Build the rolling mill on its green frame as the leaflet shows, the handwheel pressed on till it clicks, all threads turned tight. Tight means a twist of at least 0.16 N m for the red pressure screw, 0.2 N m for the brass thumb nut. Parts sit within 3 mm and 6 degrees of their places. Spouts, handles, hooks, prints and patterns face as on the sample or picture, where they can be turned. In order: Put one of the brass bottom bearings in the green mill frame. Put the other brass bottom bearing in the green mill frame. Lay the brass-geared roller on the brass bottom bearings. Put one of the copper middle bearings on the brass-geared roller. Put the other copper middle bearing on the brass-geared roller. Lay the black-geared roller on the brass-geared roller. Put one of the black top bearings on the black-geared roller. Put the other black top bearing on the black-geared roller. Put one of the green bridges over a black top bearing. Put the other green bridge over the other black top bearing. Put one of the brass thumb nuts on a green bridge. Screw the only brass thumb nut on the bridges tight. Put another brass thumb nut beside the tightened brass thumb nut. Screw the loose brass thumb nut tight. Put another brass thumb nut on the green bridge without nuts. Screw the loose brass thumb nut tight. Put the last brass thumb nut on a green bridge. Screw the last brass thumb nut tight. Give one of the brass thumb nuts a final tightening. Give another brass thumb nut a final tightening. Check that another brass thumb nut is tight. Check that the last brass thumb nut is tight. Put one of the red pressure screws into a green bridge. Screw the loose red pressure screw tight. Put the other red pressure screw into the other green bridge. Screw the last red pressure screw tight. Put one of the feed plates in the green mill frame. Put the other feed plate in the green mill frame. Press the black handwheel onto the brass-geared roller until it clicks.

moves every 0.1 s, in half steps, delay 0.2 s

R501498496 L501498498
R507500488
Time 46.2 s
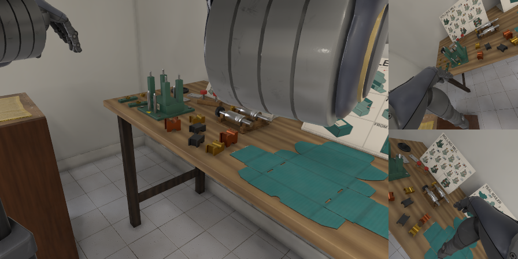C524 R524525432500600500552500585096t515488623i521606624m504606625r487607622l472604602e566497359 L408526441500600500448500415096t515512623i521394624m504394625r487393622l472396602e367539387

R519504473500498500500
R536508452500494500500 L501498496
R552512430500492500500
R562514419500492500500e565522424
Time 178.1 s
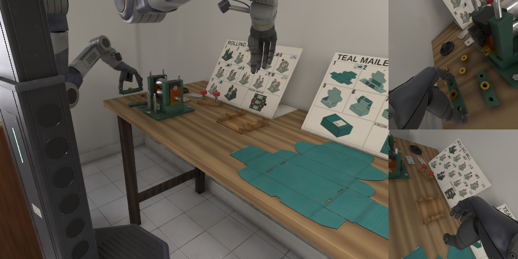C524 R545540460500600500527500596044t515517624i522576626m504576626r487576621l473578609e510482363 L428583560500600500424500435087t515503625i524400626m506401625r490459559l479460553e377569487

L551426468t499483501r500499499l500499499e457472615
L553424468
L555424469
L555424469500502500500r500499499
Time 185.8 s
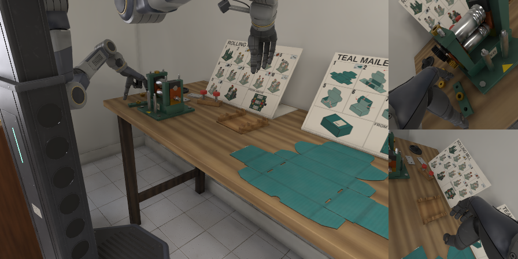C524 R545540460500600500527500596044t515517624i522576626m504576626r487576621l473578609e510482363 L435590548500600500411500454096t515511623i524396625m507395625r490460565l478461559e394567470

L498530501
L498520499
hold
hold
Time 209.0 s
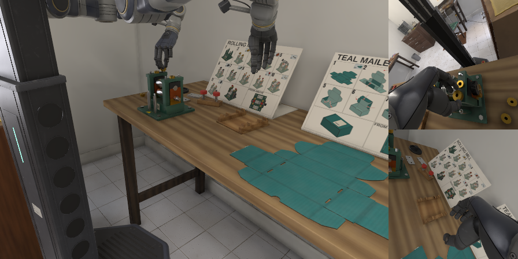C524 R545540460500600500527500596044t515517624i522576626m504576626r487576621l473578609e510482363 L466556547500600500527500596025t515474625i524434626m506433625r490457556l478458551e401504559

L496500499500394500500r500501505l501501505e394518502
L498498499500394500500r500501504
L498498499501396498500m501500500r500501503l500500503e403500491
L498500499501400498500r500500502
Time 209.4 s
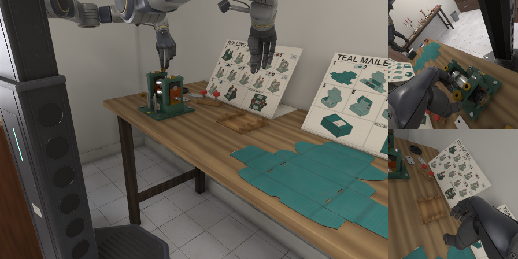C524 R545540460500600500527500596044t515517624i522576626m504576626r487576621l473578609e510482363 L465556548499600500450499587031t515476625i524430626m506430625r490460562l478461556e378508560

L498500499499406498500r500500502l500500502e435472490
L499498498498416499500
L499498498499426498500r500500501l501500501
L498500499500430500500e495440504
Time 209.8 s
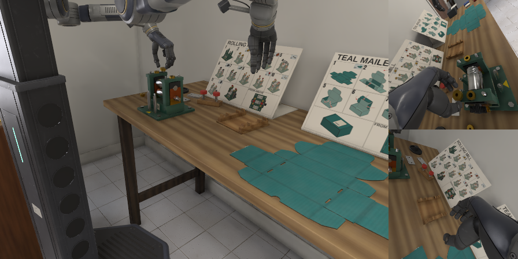C524 R545540460500600500527500596044t515517624i522576626m504576626r487576621l473578609e510482363 L465556548500600500405500531031t515476625i524430626m507430625r490460565l478461559e364502558

L498500499498432501500
L499498496500432500500
L499498498500428500500
L498498501500420500500
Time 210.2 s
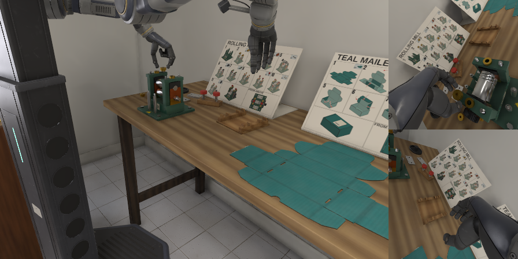C524 R545540460500600500527500596044t515517624i522576626m504576626r487576621l473578609e510483363 L465556547499600500402499480031t515476625i524430626m507430625r490460566l479461560e364493559

L498498501499412498500e571516514
L500498500501402498500
L500500500500396500500e616514505
L500500500501394502500
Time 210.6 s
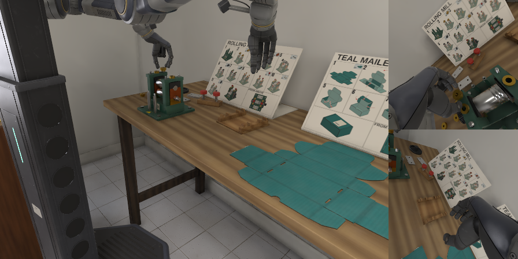C524 R545540460500600500527500596044t515517624i522576626m504576626r487576621l473578609e510483363 L465555547500600500432500427031t515476625i524430626m507430625r490460566l479461560e378496561

L498500499501394502500e617504488
L497506497501412502500e592482487
L498510499501442502500e561476488
L496508499501470502500e531486493
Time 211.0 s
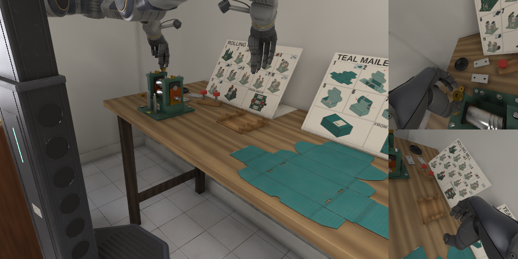C524 R545540460500600500527500596044t515517624i522576626m504576626r487576621l473578609e510483363 L466556547501600500503500400031t515476625i524430626m507430625r490460566l479461560e401496559

L494504500500488500500e512494497
hold
hold
Lt500497500i500504499m500501500
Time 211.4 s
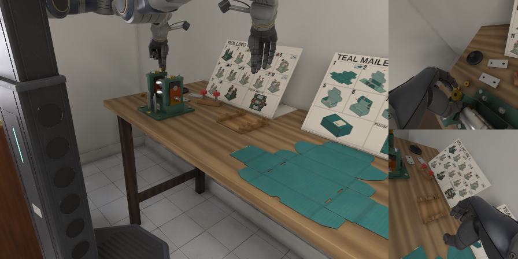C524 R545540460500600500527500596044t515517624i522576626m504576626r487576621l473578609e510482363 L466557547500600501523500403031t515476625i524430626m507430625r490460566l479461560e405494558

Lt500494500i500507499m500505500
hold
Lt500495500i500505500m500505500
Lt500500499i500499500m500505500
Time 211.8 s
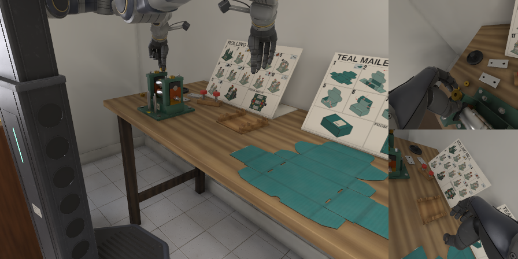C524 R545540460500600500527500596044t515517624i522576626m504576626r487576621l473578609e510482363 L466557547500600500523500403023t515473625i524435625m507433625r490460566l479461560e405494558

Lt500498499i499500500m499500500
Lt501492498i499503499m499502499l500500499
Lt501487497i499506499m500504498r500500497l500500497
L498498501t501490498i499504499m500503499
L498498501500502500500t501489498i499505499m500504499r500500497l501500497
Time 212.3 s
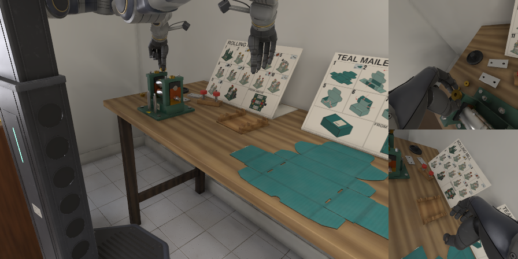C524 R545540460500600500527500596044t515517624i522576626m504576626r487576621l473578609e510482363 L466557547500600500523500403020t515471624i524436625m506436625r490460566l479461559e405494558

L498498501500506500500m500504498r500500497l501499498e496486501
L498498501500518500500t501489497r500500497l501499498e488468503
L498498501498530501500r500500497l500500498
L499500502498554501500r500500497l500500498e453474510
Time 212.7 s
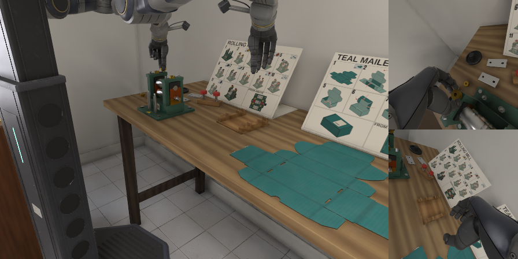C524 R545540460500600500527500596044t515517624i522576626m504576626r487576621l473578609e510482363 L466557547500600500517500401019t515471625i523436626m506436625r490460561l479460555e404491559

L496500501499584498500
L496498501499600498500t500488497r500499498l500499498
L496498501500604500500t500487496i500505498m500504499
L496498501501600498500t499485496i499506498m500505499e394486494
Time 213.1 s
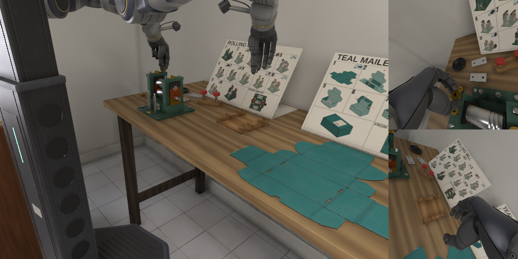C524 R545540460500600500527500596044t515517624i522576626m504576626r487576621l473578609e510482363 L466557547500600499461499408019t516470624i523437625m506437624r491460558l479460553e389487561

L498500501499594498500r499499499l500499499
L498500501500586500500m500505498e438476487
L498498501499572498500i499507498r500499499
L498498501499562498500r500498499
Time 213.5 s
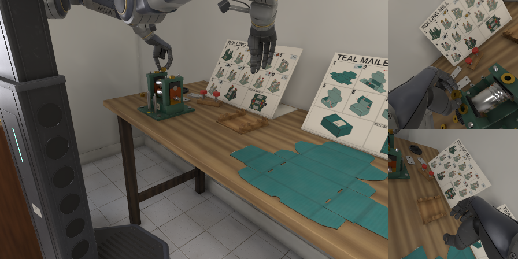C524 R545540460500600500527500596044t515517624i522576626m504576626r487576621l473578609e510482363 L466557547499600500411499455018t516470624i523436625m506437625r490459557l478458551e370483559

L498498501499558498500
L498498501499558498500
L498498501499558498500e490542503
L498498501498558499500
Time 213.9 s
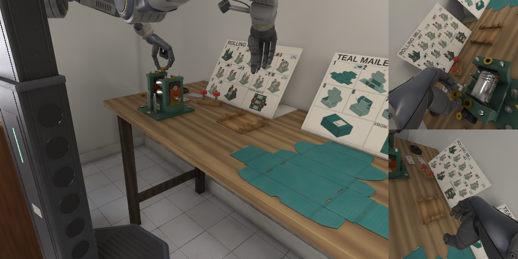C524 R545540460500600500527500596044t515517624i522576626m504576626r487576621l473578609e510482363 L465557547499600500400499499018t516470624i524436625m506436625r490457556l478458551e366483558

L500498500498566501500t498487496
L500498500500580500500e532568509
L500498500499590498500
L499498498498598501500e576534511
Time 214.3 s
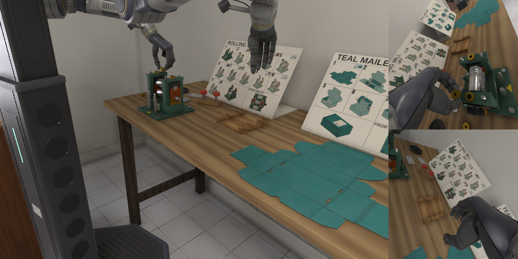C524 R545540460500600500527500596044t515517624i522576626m504576626r487576621l473578609e510482363 L465557548500600500412499548018t516469624i524436625m506436625r490457556l478458551e368496560

L499498498498604501500
L499498498500606500500e607508504
L499498498500604500500e610492497
L498498499501604502500
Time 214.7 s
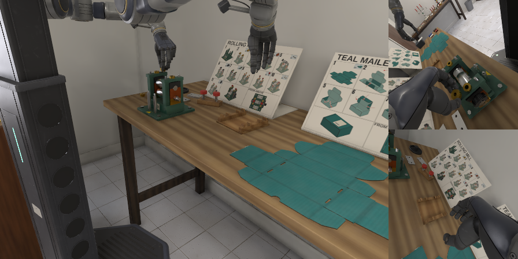C524 R545540460500600500527500596044t515517624i522576626m504576626r487576621l473578609e510482363 L466557548501600500469500595018t515469624i524436625m506436625r490457556l478458551e386502561

L497498497499602502500e605490481
L497496497499586502500
L497496497501564502500
L497498497500536500500
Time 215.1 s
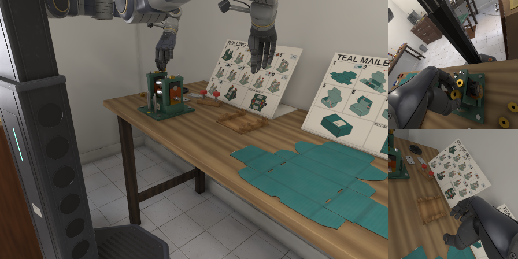C524 R545540460500600500527500596044t515517624i522576626m504576626r487576621l473578609e510482363 L466557548500600500534500594018t515469624i524436625m506436625r490457556l478458551e402500559

hold
hold
hold
hold
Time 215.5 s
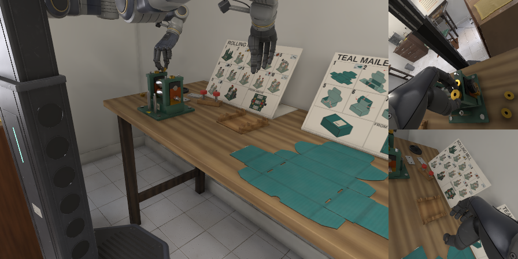C524 R545540460500600500527500596044t515517624i522576626m504576626r487576621l473578609e510482363 L466557548500600499554500584018t515470624i524437625m506436625r490457556l478458551e410499557

hold
Le499518498
Lt498488496i499506498m500505498e501526498
L498494499500496500500t499495499i500502500m500502500
L497490497502492499500t500501500i500499500m500499500
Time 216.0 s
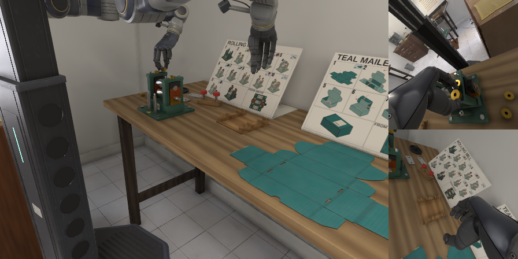C524 R545540460500600500527500596044t515517624i522576626m504576626r487576621l473578609e510482363 L466557548500600499554500584018t515470624i524437625m506436625r490457556l478458551e409502557

L497488497502482499500t500502500i500498500m500498500
L498490499500470500500t501502500i500497500m500497500
L496496501500442500500t501504500i500495500m500495500
L496498501500412500500t500504500r500500503l501502502
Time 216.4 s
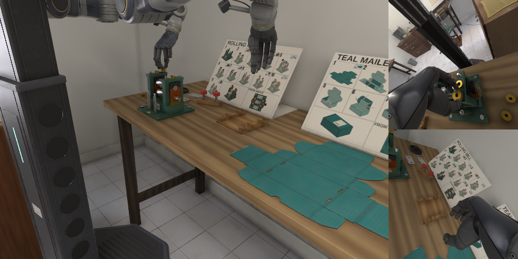C524 R545540460500600500527500596044t515517624i522576626m504576626r487576621l473578609e510482363 L466556547500600500542500591023t515472624i524435625m506434625r490457556l478458551e406503558

L496500501500396500500t500503500r500501504l500501503e406524513
L496500499500394500500r500502507l500502506
L495498497499394498500r500501504e394514500
L498498499499394498500r500499503l500500502
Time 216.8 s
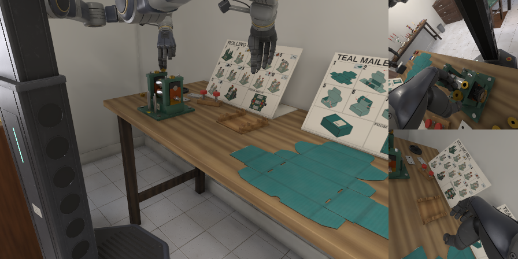C524 R545540460500600500527500596044t515517624i522576626m504576626r487576621l473578609e510482363 L466556548499600501471499596030t515476625i524431625m506430625r490459560l478460555e387508560

L498498499500396500500r500500502l500500502e409498489
L498500499500400500500
L498500499499410498500e445470491
L499498498499422498500r500501501l501500501
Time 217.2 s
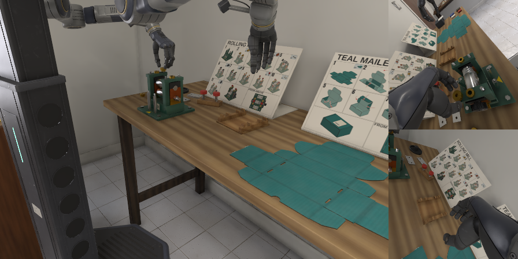C524 R545540460500600500527500596044t515517624i522576626m504576626r487576621l473578609e510482363 L465556548499600500412499547030t515476625i524431625m506430625r490459564l478461558e367507559

L499498498499430498500r500501501
L498500499500432500500r500501501e499450502
L498500499500430500500r500500501
L499498498500430500500
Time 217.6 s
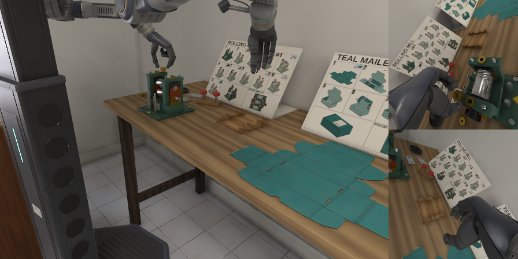C524 R545540460500600500527500596044t515517624i522576626m504576626r487576621l473578609e510482363 L465556547499600500400500494030t515476625i524431625m506430625r490460565l479461559e362498558

L499498498500426500500
Re503500503 L500498500500416500500e558508514
L500498500501408498500
L500500500502400499500e603514511
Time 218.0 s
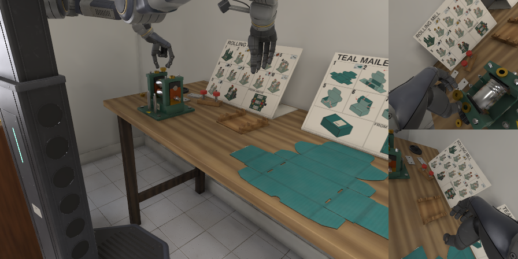C524 R545540460500600500527500596044t515517624i522576626m504576626r487576621l473578609e510482363 L465556547499600500415499448030t515476625i524431625m506430625r490460566l479461559e367496560

L498500501500394500500
L498498501500392500500e617508494
L498502499501400502500e609476488
L498506499501426502500e581466486
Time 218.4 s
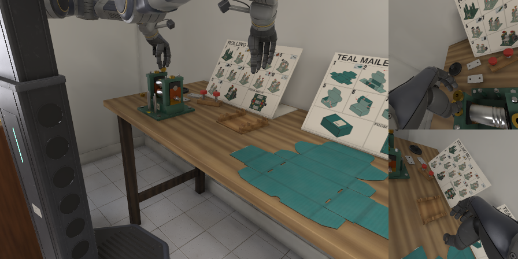C524 R545540460500600500527500596044t515517624i522576626m504576626r487576621l473578609e510482363 L466556547501600500474500404030t515476625i524431625m506430625r490460566l479461559e387500561

L498510499501454502500e549476490
L496506499499478502500e524488495
L496502499498492501500
hold
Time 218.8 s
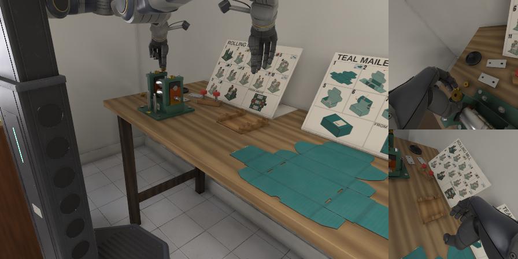C524 R545540460500600500527500596044t515517624i522576626m504576626r487576621l473578609e510482363 L466557547500600500522500403030t515476625i524431625m506430625r490460566l479461559e405495558

hold
Lt500494500i500505500m500504500
hold
Lt500495500i500505500m500504500
Lt500500499i500505500m500504500
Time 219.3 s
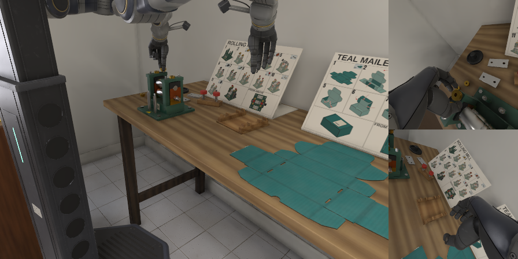C524 R545540460500600500527500596044t515517624i522576626m504576626r487576621l473578609e510482363 L466557547500600500523500403028t515475625i524432625m506431625r490460566l479461559e405495558

Lt500501500i500501500m500504501
Lm500502500
Lt501493499i499503499
Lt501488497i499505499m500502498r500500497l500500497
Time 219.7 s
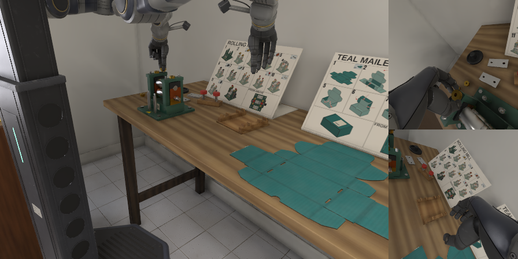C524 R545540460500600500527500596044t515517624i522576626m504576626r487576621l473578609e510482363 L466557547500600500523500403022t515473625i524436626m506436626r490460566l479461559e405495558

L498498499500502500500t501490498m500503498
L498498501500504500500i499506498m500504498r500500497e498488501
L498498501502510499500t500491498r500500497l501499498e496476501
L498498501502522499500r500500497l501499498e485468505
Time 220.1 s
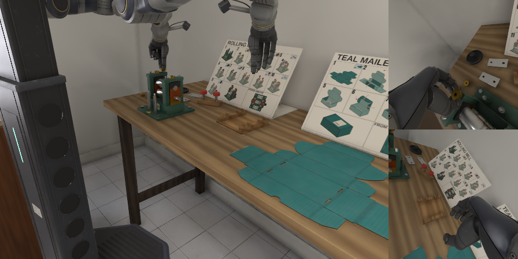C524 R545540460500600500527500596044t515517624i522576626m504576626r487576621l473578609e510482363 L466557547500600500522500402019t515471624i524437626m506436625r490460563l479461557e405494558

L498498501499538498500r500500497l501499498
L498500501499566498500r500500497l500500498
L498498501500592500500
L496498499500602500500r500499498l500500498
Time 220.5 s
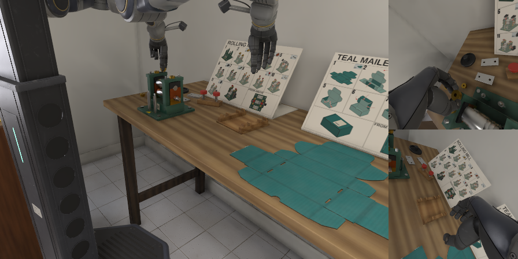C524 R545540460500600500527500596044t515517624i522576626m504576626r487576621l473578609e510482363 L466557547500600500491500400019t514471624i524437625m506437625r491460559l479459554e398489560

L496498499500602500500t502489497e387482500
L498498499500598500500t501488497r499499498l500499498e402476492
L498500499500592500500t501486496i499507498m499505498r499499499
L498500499499578498500e446476487
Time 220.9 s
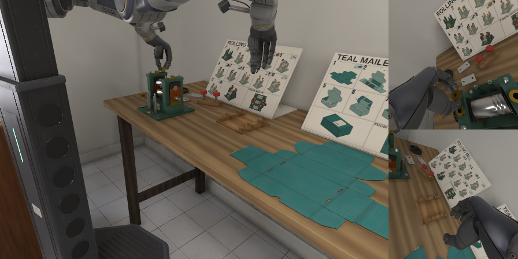C524 R545540460500600500527500596044t515517624i522576626m504576626r487576621l473578609e510482363 L466557547499600500425500434019t515471624i524437625m507437625r490459557l479459552e376485560

L498498499498566499500i499508498r500498499
L498498501498558499500
L498498501499556498500
L498498501500558500500e486528502
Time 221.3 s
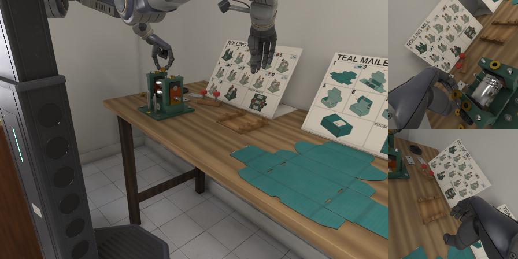C524 R545540460500600500527500596044t515517624i522576626m504576626r487576621l473578609e510482363 L466557547500600500402500482018t515470624i524437625m506437625r490457556l478459551e367480558

L498498501500558500500
L499498498499558498500e500560506
L499498498500568500500
L499498498502584499500
